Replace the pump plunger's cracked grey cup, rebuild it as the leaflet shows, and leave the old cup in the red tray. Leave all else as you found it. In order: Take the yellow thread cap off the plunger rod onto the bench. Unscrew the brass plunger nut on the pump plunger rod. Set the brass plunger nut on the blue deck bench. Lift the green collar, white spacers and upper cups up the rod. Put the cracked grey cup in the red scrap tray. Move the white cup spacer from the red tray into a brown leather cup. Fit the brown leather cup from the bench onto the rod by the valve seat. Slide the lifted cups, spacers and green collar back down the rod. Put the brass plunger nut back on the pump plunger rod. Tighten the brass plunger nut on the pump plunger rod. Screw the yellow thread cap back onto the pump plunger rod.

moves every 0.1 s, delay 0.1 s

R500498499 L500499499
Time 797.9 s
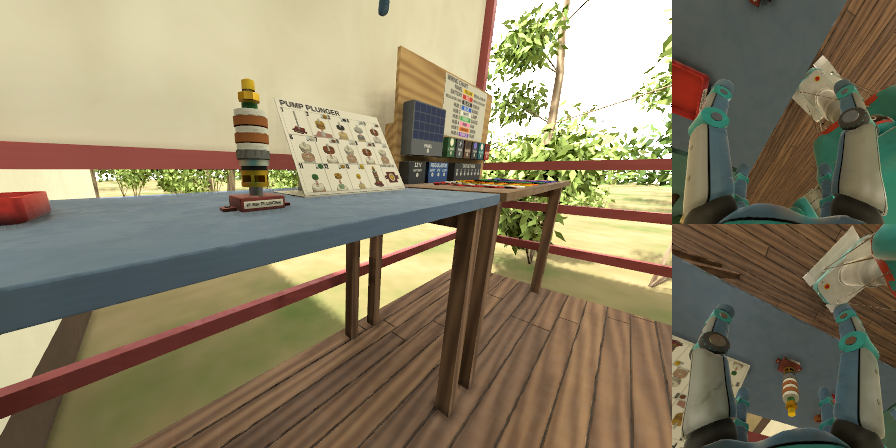C513 R525440337501600499407501464126t500427623i572500623m500572623r428500623e581420306 L448449294500600500593500538126t500573623i573500623m500427623r427500623e401429254 E479513

R501496499 L500496499
R501489498e501490497 L501489498e501490498
R501481497501500500500e501481496 L502480497501500500500e502481496
R501474497e499476495 L501474497e503476495
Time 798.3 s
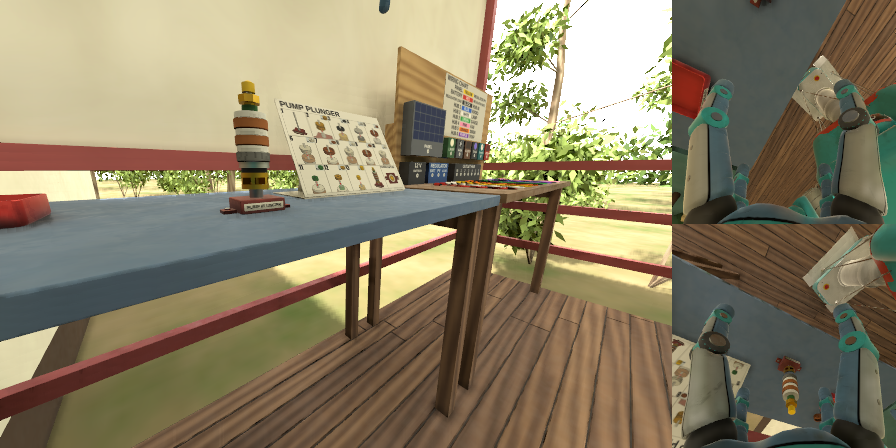C513 R525440337501600500407501464126t500427623i572500623m500572623r428500623e581420305 L449448294500600500593499538126t500573623i573500623m500427623r427500623e401429252 E479513

R500471498e496477496 L500472499e505477497
R500473500e496478497 L500474500e505477497
R500477500e499480498 L500478499e503479497
R501479499e499480498 L501479499e502480498
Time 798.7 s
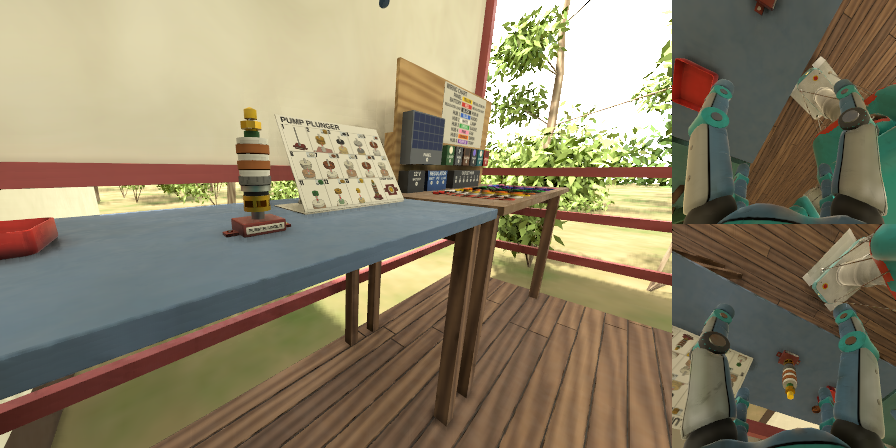C513 R525438337501600500407501464126t500427623i572500623m500572623r428500623e580420304 L448447294500600501593499538126t500573623i573500623m500427623r427500623e403429251 E479513

R500479499e500480498 L501479500e502480498
R500480500e499479498 L500479500e502480498
R500480500e499480498 L499480500e501481498
R500485500e501482500 L500485500e499483499
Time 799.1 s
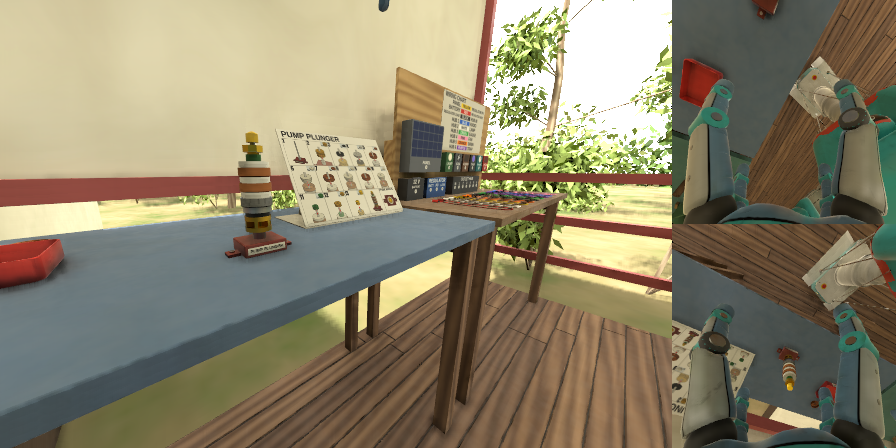C513 R525440337501600500407501464126t500427623i572500623m500572623r428500623e579421303 L448448294501600501593499538126t500573623i573500623m500427623r427500623e404430251 E479513

Re502490501 Le499490500
R500499500 L500499500499500500500
hold
L500497499
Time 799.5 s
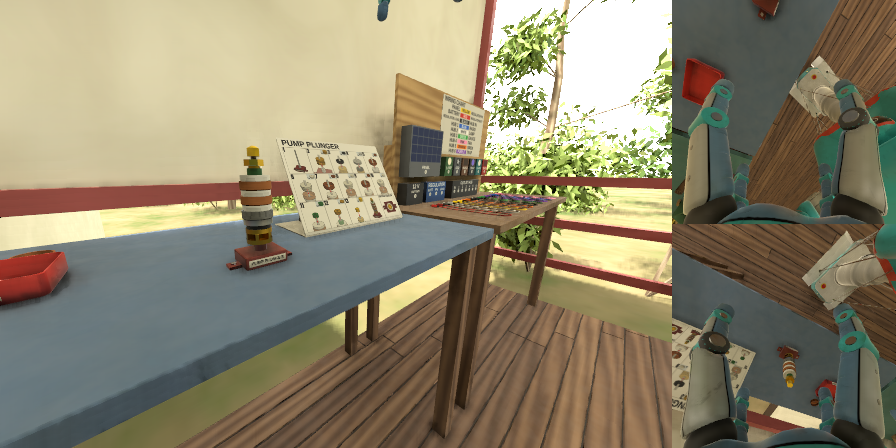C513 R525442338501600500407501464126t500427623i572500623m500572623r428500623e580421304 L448450295501600499593500538126t500573623i573500623m500427623r427500623e403430251 E479513

hold
hold
B507500500
B521500500
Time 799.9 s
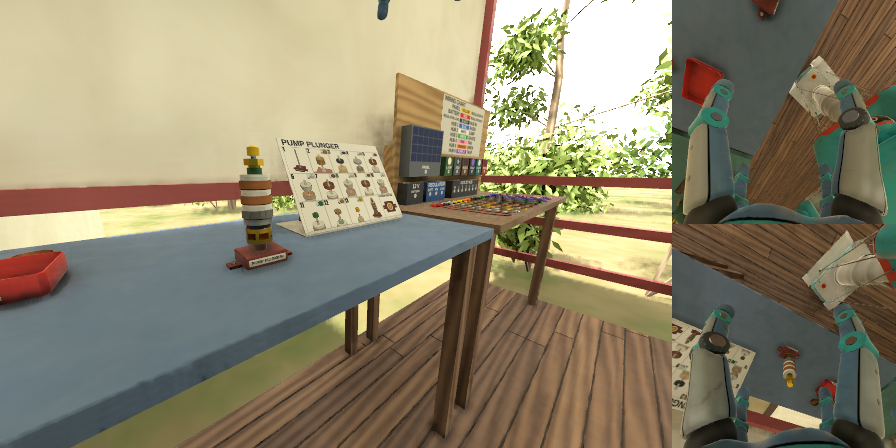C513 R525441337501600500407501464126t500427623i572500623m500572623r428500623e580421303 L448450294501600500593499537126t500573623i573500623m500427623r427500623e403431250 E479513

R499500503499500500500 B534500500
B545500500
B553500500
B557500500
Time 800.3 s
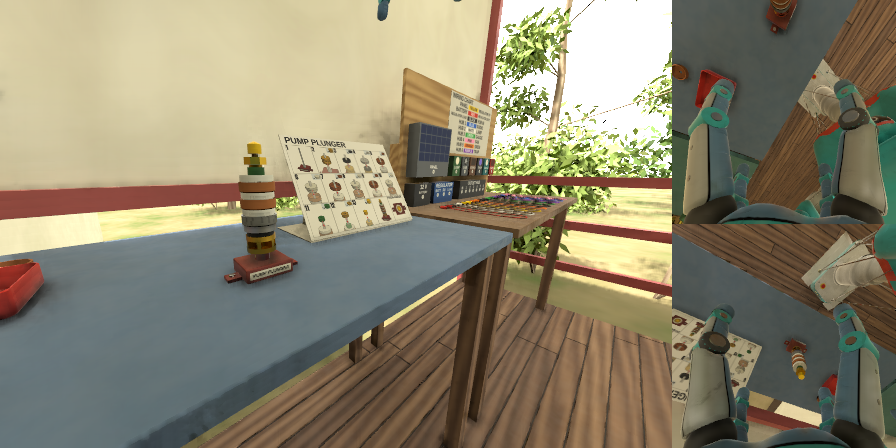C513 R525442337501600499407500464126t500427623i572500623m500572623r428500623e581421301 L448450295501600500593499538126t500573623i573500623m500427623r427500623e404430248 E479513

B555500500
B549500500
B538500500
B524500500
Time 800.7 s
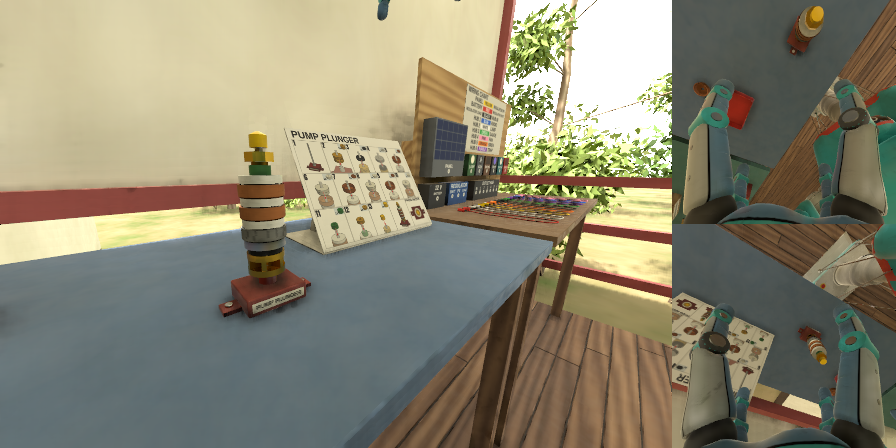C513 R525442338501600499407501464126t500427623i572500623m500572623r428500623e580421302 L448450295501600499593499538126t500573623i573500623m500427623r427500623e404430249 E479513

hold
hold
hold
hold
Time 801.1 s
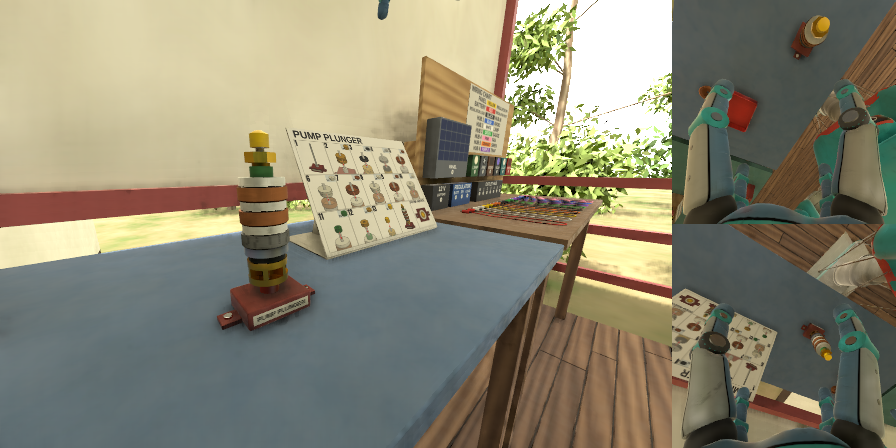C513 R525441337501600499407500464126t500427623i572500623m500572623r428500623e580421304 L448450295501600500593499537126t500573623i573500623m500427623r427500623e403430251 E479513

hold
hold
hold
hold
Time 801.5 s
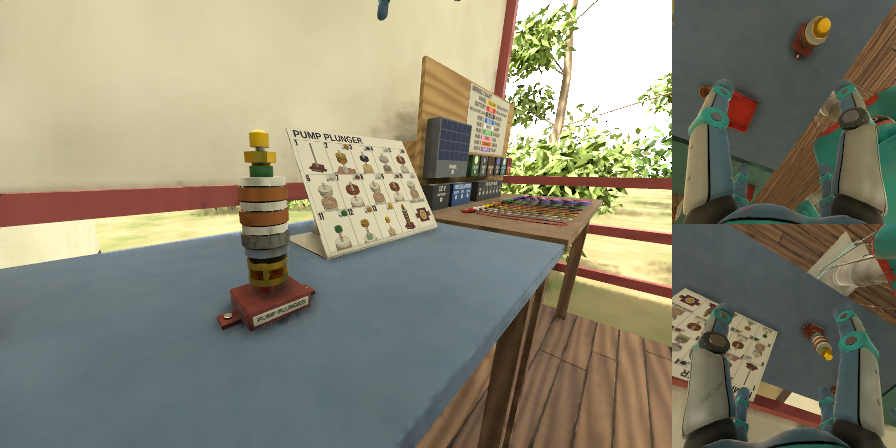C513 R525442337501600499407500464126t500427623i572500623m500572623r428500623e579421304 L448450295501600500593499538126t500573623i573500623m500427623r427500623e403430251 E479513

hold
E506499
E527497
E558493
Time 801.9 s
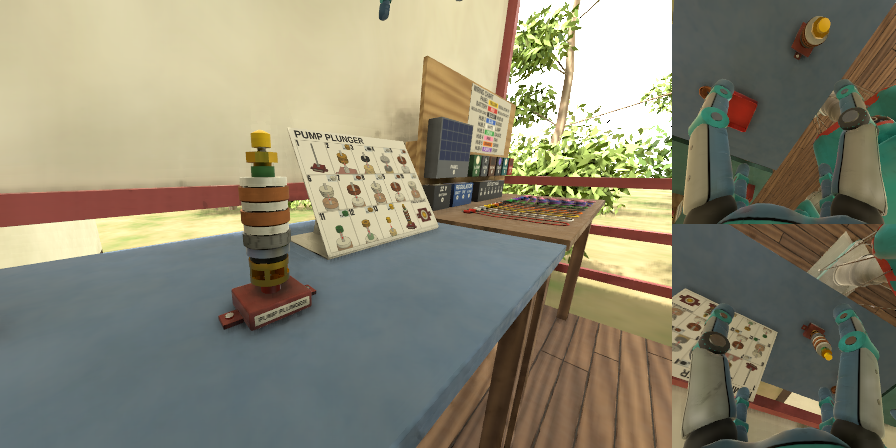C513 R528442337501600499406501467126t500427623i572500623m500572623r428500623e582421301 L450450296501600500594499535126t500573623i573500623m500427623r427500623e404430254 E480513

E586490
E598489
E589490
E560493
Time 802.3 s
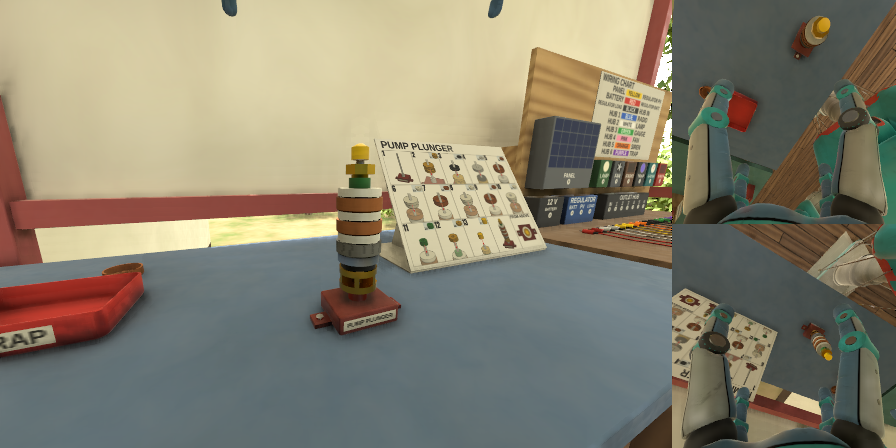C510 R567443319500600499400501503126t500427623i572500623m500572623r428500623e603422267 L479451310501600499600499498126t500573623i573500623m500427623r427500623e421431287 E502510

hold
hold
hold
hold
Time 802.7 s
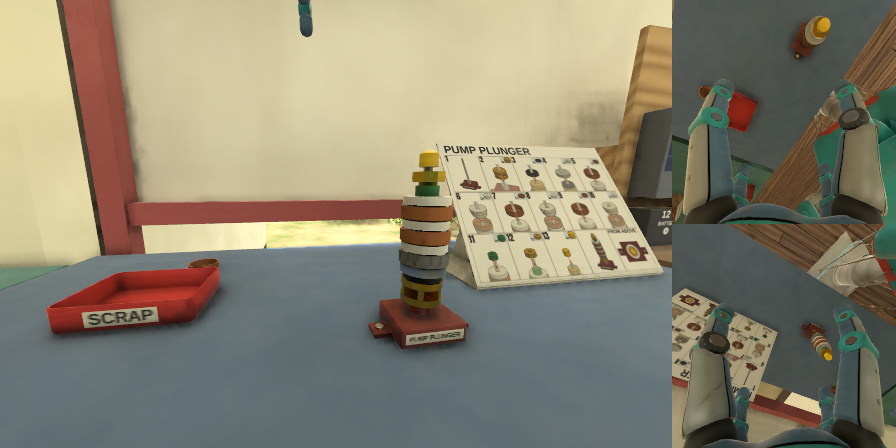C509 R576443312500600499401501514126t500427623i572500623m500572623r428500623e607423255 L488451312500600499599499487126t500573623i573500623m500427623r427500623e428432296 E508510

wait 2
R496501499500496500500t500503500i497500500m500497500r503500500 L498501498500502500500t500497500i496500500m500504500r504500500
R492505500500492500500t500512500i489500500m500489500r511500500e498499500 L496503496500505500500t500488500i488500500m500512500r512500500e493499498
R485510501500486500500i488500500m500488500r512500500e496496499 L494506495500509500500t500488500i488500500m500512500r512500500e488496496
R480513501500480500500t500510499i490500499m500490499r510500499e494494499 L492509493500512500500t500490500i489500500m500511500r511500500e484496496
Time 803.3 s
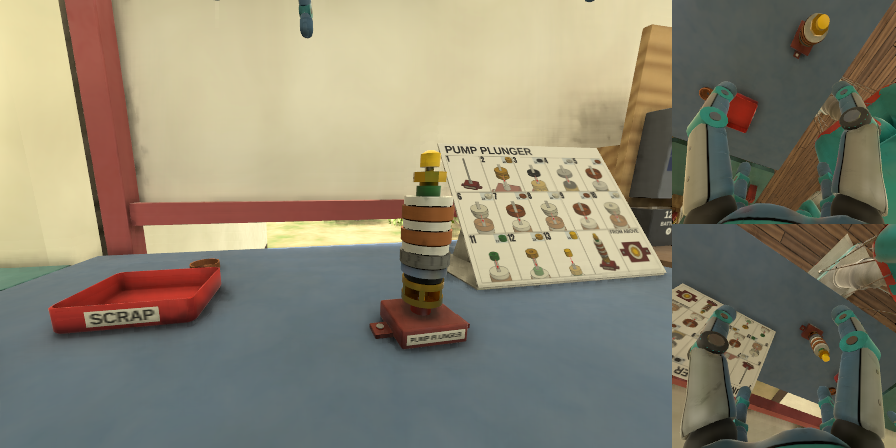C509 R574445312500600499400500506116t500435624i565500624m500565624r435500624e606422255 L487453311500600499598500482116t500565624i565500624m500435624r435500624e425431295 E508510

R477515501500477500500t500507499i490500499m500490499r510500499e495498503 L489512491500515500500t500494500i489500500m500511500r511500500e481498496
R476517502500476500500t500506500i489500500m500489500r511500500e496504507 L487514490500517500500t500495500i489500500m500511500r511500500e479500496
R476518503501475501500t500505500i488500500m500488500r512500500e496507510 L487515490500518500500t500495500i489500500m500511500r511500500e479501495
R476517502501475501500t500505500i488500500m500488500r512500500e495507510 L487515490500518500500t500494500i489500500m500511500r511500500e480500495
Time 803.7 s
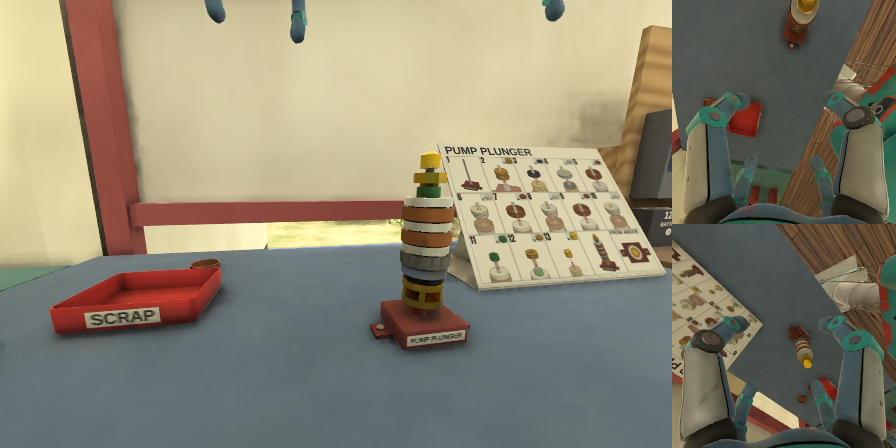C509 R564453313501600499404500472094t500445623i552500623m500552623r448500623e604423258 L483459308500600500592500460094t500556624i552500623m500449623r449500623e417431293 E508510

R476517501500476500500t500507500i488500500m500488500r512500500 L487515490500518500500t500493500i489500500m500511500r511500500e481500494
R476517502500476500500t500508500i488500500m500488500r512500500 L487515490500518500500t500492500i488500500m500512500r512500500e482504497
R476518502500475500500t500509500i488500500m500488500r512500500 L487515489500518500500t500491500i488500500m500512500r512500500e483508500
R476517502500475500500t500509500i488500500m500488500r512500500 L487515490500518500500t500491500i495500500m500505500r505500500
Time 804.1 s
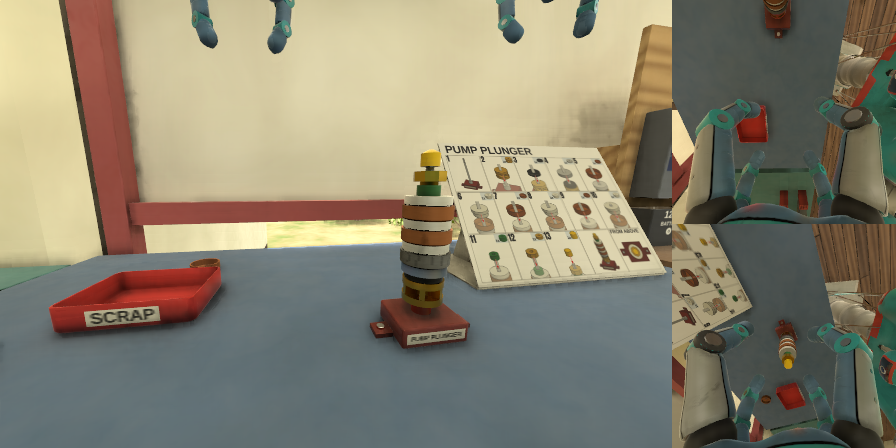C509 R554460314500600499421500439072t500453623i538500623m500538623r462500623e601425263 L477466304500600500578500437072t500547624i539500624m500461624r461500624e409432292 E508510

R476518502501476500500t500512500i489500500m500489500r511500500 L488515490500518499500t500489500i495500500m500505500r505500500
R476517502501476500500t500512500i495500500m500495500r505500500 L488515490500519500500t500494499i498500499m500502499r502500499
R476517502500476500500t500512500i496500500m500496500r504500500 L487515489500519500500t500496499i490500498m500510498r510500498
R476517502500475500500t500501500i496500499m500496499r504500499 L487515489499518500500t500496500i498500500m500502500r502500500
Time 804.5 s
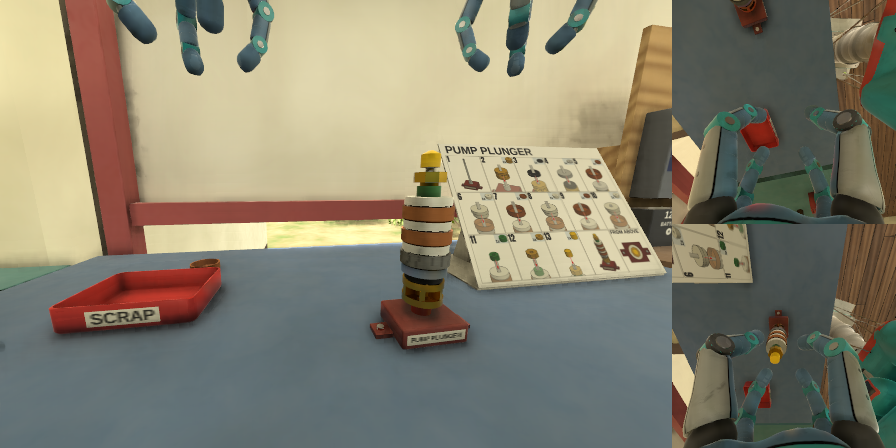C509 R543469315500600500448500414047t500467623i528500623m500528623r472500623e596429269 L472473299500600500557500418056t500537623i533500623m500467623r467500623e402437292 E508510

R476518502500475500500t500504499i489500497m500489497r511500497 L487515490499517500500t500496499i496500499m500504499r504500499
R476517502500476500500t500501500i499500500m500499500r501500500 L488514490500517500500t500490498i490500497m500510497r510500497
R478516502500477500500t500508498i494500498m500494498r506500498 L489512491500516500500t500499500i501500500m500499500r499500500
R480514502501479501500t500502500i505500501m500505501r496500501 L490510493500513500500t500500501i505500501m500495501r495500501e490506497
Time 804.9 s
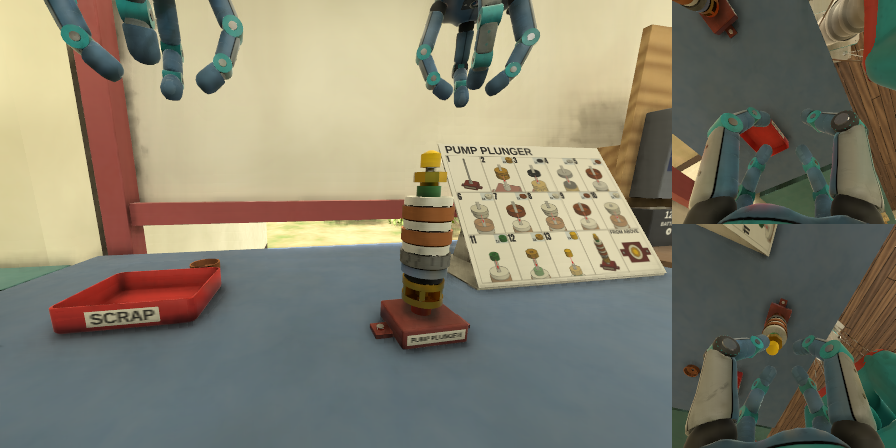C509 R533477317501600499483499402037t500471623i522500622m500522622r478500622e590434275 L467480295500600500534500406041t500529622i525500621m500475621r475500621e396442292 E508510

R485511501501485501500t500502500i499500500m500499500r501500500 L494507495500509500500e493503497
R490507500500490500500t500500501i505500501m500505501r495500501 L497504496500506500500
Ri503500501m500503501 L498501497
Rr497500501
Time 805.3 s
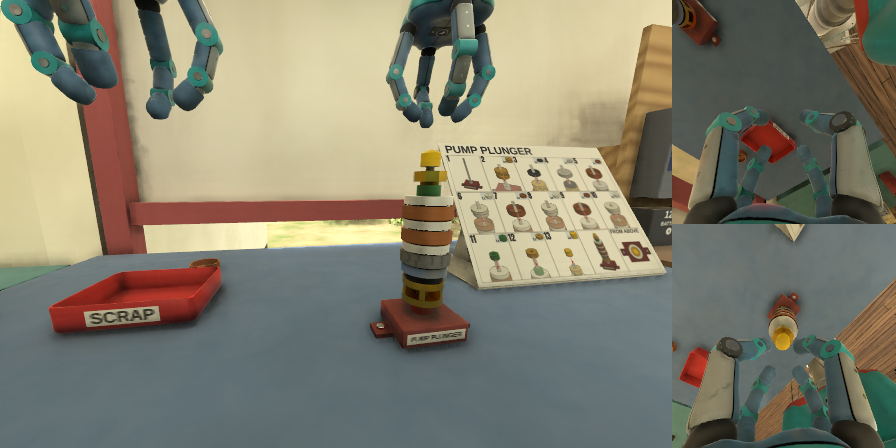C509 R527481317500600500504500400036t500474623i524500622m500524622r477500622e587436277 L464483294500600500522500402049t500531623i531500623m500469623r469500623e394443291 E508510

hold
hold
hold
hold
R500498499 L500498499
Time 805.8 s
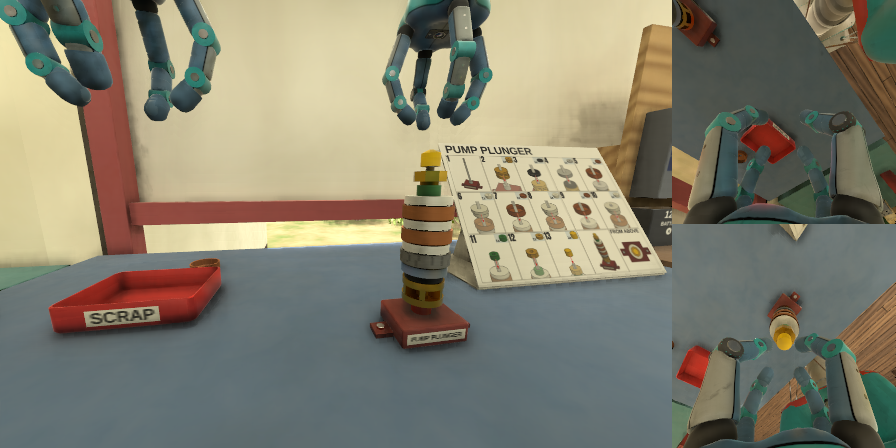C509 R527481317500600500503500400037t500474623i525500623m500525623r474500623e587436277 L464483293500600500522500402049t500531623i531500623m500469623r469500623e394443291 E508510

R500497499
L500498499
hold
hold
R500505498
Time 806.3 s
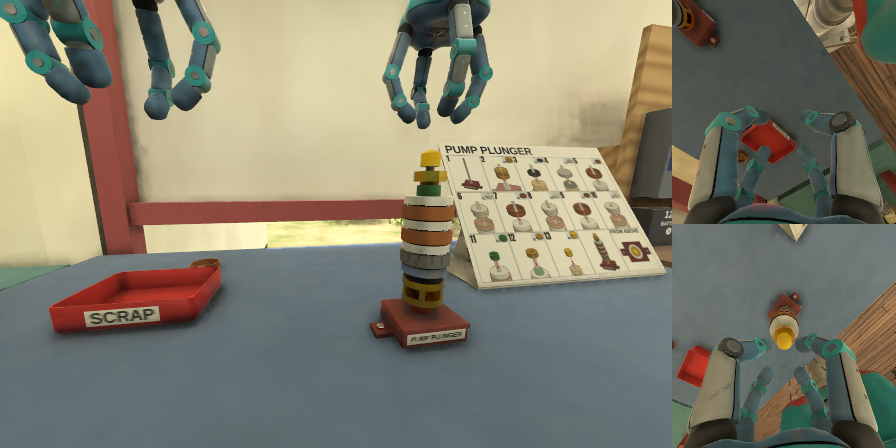C509 R527481317500600500503500400037t500474623i525500623m500525623r474500623e587436277 L464483293500600500522500402049t500531623i531500623m500469623r469500623e394443291 E508510

R500513498
R500519499
R500521499t500504500i496500500m500496500r504500500
R500517498i495500500m500495500r505500500
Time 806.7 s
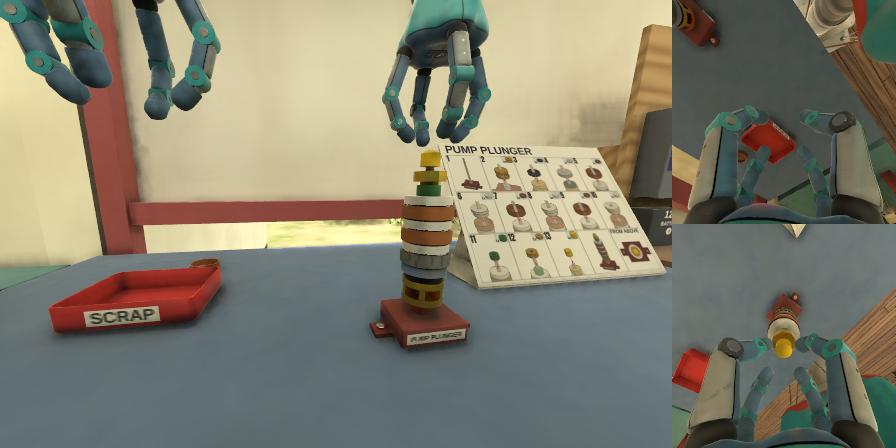C509 R527489317500600500503500400036t500475623i525500623m500525623r475500623e589439278 L464483293500600500522500402049t500531623i531500623m500469623r469500623e394443291 E508510

R500510498t500505500r505500500
R499504499500499500500t500504500i495500500m500495500r505500500
Rt500504500i495500500m500495500r505500500
Rt500504500i495500500m500495500r505500500
